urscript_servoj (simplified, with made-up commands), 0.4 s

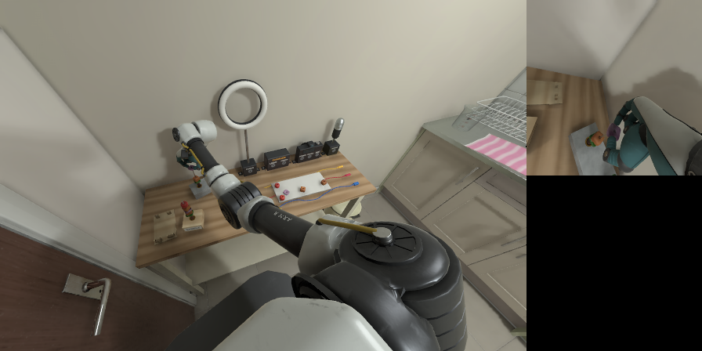R joints 53 -6 54 17 -76 -33, 673 -112 155, -1 1 -100, 80 60 -1, 12, tips 18 28 107, 18 64 109, 6 45 63, -10 43 55, -22 42 50. Torso joints 455. Base. Head -36 47. Camera 57 -49 697, 55 -40 -74, -59 -81 0
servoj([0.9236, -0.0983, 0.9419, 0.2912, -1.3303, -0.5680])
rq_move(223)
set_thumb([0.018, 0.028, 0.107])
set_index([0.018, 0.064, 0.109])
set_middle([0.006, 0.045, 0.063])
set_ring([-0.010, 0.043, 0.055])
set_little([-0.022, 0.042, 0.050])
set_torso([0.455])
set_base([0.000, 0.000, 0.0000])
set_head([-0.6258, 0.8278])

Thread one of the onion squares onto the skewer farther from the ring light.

servoj([0.9132, -0.0973, 0.9163, 0.2943, -1.2961, -0.5799])
rq_move(255)
set_thumb([0.018, 0.038, 0.103])
set_index([0.020, 0.052, 0.103])
set_middle([0.006, 0.044, 0.063])
set_ring([-0.010, 0.043, 0.056])
set_little([-0.021, 0.041, 0.051])
set_base([0.000, 0.000, -0.0004])
